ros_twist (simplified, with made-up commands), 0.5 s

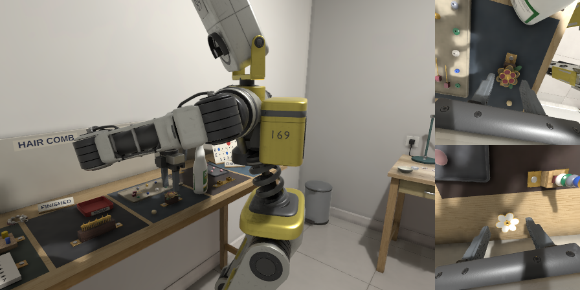R 468 -390 34, 9 -2 -100, 25 97 0, 67. L 310 -20 64, 0 0 -100, -92 40 0, 48. Base. Camera -125 729 417, 32 -92 -24, -94 -33 0

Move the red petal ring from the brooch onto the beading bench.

right_twist: {linear: {x: 0.000, y: 0.000, z: 0.000}, angular: {x: 0.00, y: 0.00, z: 0.00}}
right_gripper: {position: 0.067}
left_twist: {linear: {x: 0.001, y: 0.000, z: -0.037}, angular: {x: 0.00, y: 0.00, z: 0.04}}
left_gripper: {position: 0.040}
cmd_vel: {linear: {x: 0.000, y: 0.000}, angular: {z: 0.000}}
